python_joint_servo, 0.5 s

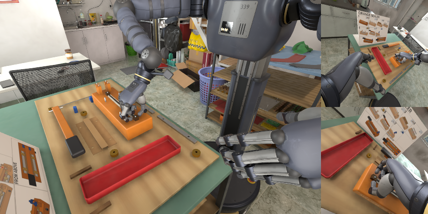R joints 89 31 -115 109 39 -63 95, 531 -83 72, 0 0 -100, 100 7 0, 14, tips 17 27 106, 17 67 107, 6 43 74, -10 40 65, -21 39 59. L joints 34 50 -7 87 102 -89 20, 517 297 255, -36 -74 -57, -93 31 18, 96, tips 15 12 123, 21 -106 124, 4 -106 125, -13 -107 122, -28 -104 102. Torso joints 730. Base. Camera 766 371 441, -51 -67 -54, -78 63 -3
right.servo_j([1.551, 0.543, -2.010, 1.906, 0.682, -1.103, 1.654])
right.gripper.move(0.014)
right.move_thumb(0.017, 0.027, 0.106)
right.move_index(0.017, 0.067, 0.107)
right.move_middle(0.006, 0.043, 0.074)
right.move_ring(-0.010, 0.040, 0.065)
right.move_little(-0.021, 0.039, 0.059)
left.servo_j([0.599, 0.879, -0.123, 1.510, 1.776, -1.550, 0.350])
left.gripper.move(0.096)
left.move_thumb(0.015, 0.012, 0.123)
left.move_index(0.021, -0.106, 0.124)
left.move_middle(0.004, -0.106, 0.125)
left.move_ring(-0.013, -0.107, 0.122)
left.move_little(-0.028, -0.104, 0.102)
torso.move(0.730)
base.move(0.000, 0.000, 0.000)

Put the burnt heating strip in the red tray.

right.servo_j([1.545, 0.542, -2.011, 1.902, 0.675, -1.100, 1.658])
right.gripper.move(0.008)
right.move_thumb(0.018, 0.030, 0.106)
right.move_index(0.018, 0.063, 0.108)
right.move_ring(-0.010, 0.040, 0.066)
right.move_little(-0.021, 0.039, 0.060)
